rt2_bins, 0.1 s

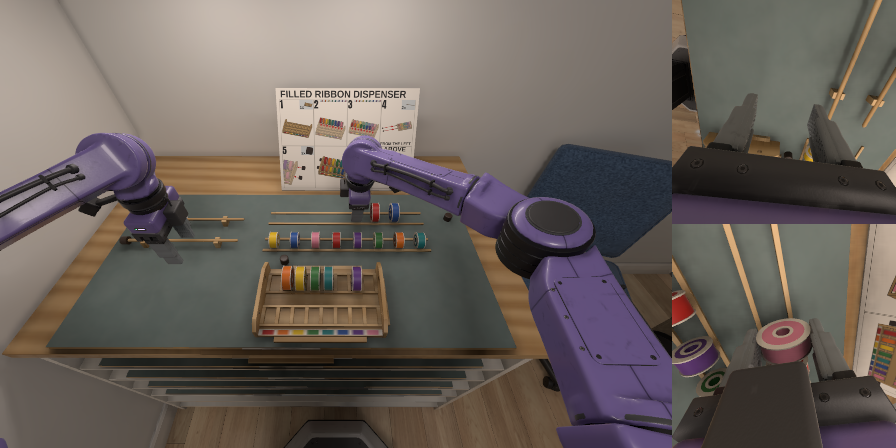R 662 -55 60, 26 0 -97, 97 0 26, 55. L 467 323 145, 0 -1 -100, 100 0 0, 57. Base. Camera 129 0 593, 66 0 -75, 0 -100 0

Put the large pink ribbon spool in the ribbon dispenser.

0 128 128 136 128 128 128 133 128 128 128 128 128 128 101 128 128 128
